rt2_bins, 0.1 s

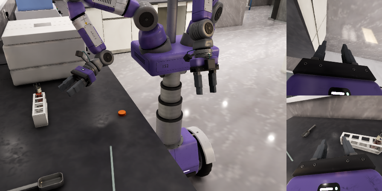R 175 -574 134, 45 -83 -33, -88 -48 1, 49. L 431 -86 159, 41 -5 -91, 1 100 -6, 50. Camera 1089 -599 588, -81 32 -49, 37 93 -1

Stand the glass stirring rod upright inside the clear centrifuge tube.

0 143 134 129 134 133 140 132 140 144 133 130 122 121 120
